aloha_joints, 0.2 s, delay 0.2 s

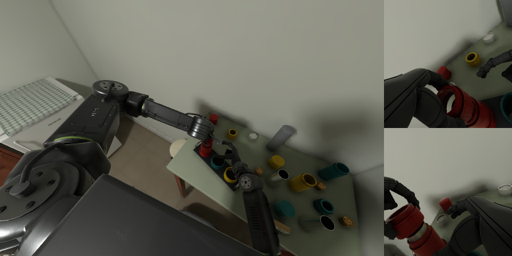R joints -6 7 -22 104 42 -27 38, 464 24 116, 18 92 -35, 98 -19 0, 76, tips 13 -5 104, 20 83 105, 5 84 105, -8 34 55, -18 33 50. L joints 79 40 -105 120 33 -73 92, 477 96 161, 0 0 -100, -100 4 0, 52, tips 13 -6 105, 21 -71 105, 5 -71 105, -8 -35 47, -18 -35 42. Torso joints 875. Base. Head 23 52. Camera 123 30 679, 57 24 -78, 39 -92 0
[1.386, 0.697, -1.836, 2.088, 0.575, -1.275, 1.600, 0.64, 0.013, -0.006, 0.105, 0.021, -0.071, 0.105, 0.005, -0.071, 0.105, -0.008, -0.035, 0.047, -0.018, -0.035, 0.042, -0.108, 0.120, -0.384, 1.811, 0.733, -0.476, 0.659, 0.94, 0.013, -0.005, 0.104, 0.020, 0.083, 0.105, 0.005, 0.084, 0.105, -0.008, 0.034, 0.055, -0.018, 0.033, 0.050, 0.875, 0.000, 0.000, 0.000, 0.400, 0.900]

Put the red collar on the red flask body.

[1.386, 0.698, -1.836, 2.089, 0.576, -1.276, 1.599, 0.46, 0.017, -0.035, 0.100, 0.019, -0.057, 0.103, 0.005, -0.056, 0.102, -0.009, -0.036, 0.047, -0.018, -0.035, 0.042, -0.053, 0.049, -0.456, 1.692, 0.638, -0.409, 0.705, 0.94, 0.013, -0.005, 0.105, 0.020, 0.083, 0.105, 0.005, 0.084, 0.105, -0.008, 0.034, 0.055, -0.018, 0.033, 0.050, 0.875, 0.000, 0.000, 0.000, 0.400, 0.900]
